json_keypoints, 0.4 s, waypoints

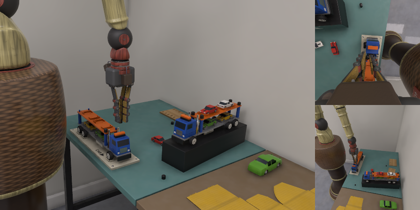R 358 -161 158, 0 -1 -100, -99 11 0, 12. Base. Camera -354 -944 573, 72 62 -33, 66 -75 4
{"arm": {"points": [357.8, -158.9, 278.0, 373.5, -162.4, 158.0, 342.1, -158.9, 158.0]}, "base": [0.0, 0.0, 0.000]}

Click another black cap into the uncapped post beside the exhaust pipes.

{"arm": {"points": [366.5, -126.4, 252.0, 379.3, -130.1, 132.0, 353.4, -124.3, 132.1]}}
